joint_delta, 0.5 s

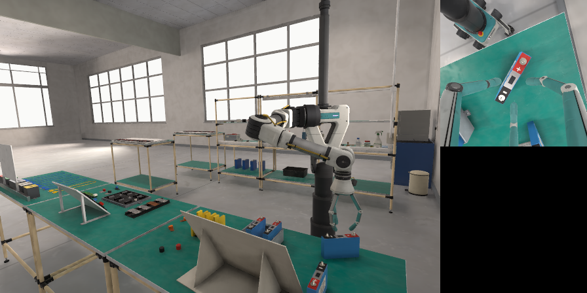R joints 87 35 -108 101 -97 71 -118, 450 -78 140, 0 0 -100, 99 11 0, 58, tips 0 -35 199, 30 18 199, -30 18 199. Torso joints 542. Base. Camera 1419 -467 622, -99 -10 -14, -9 99 -4

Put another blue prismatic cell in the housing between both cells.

R494492500492497495499501t500500500i500499500m500500500 B500500500
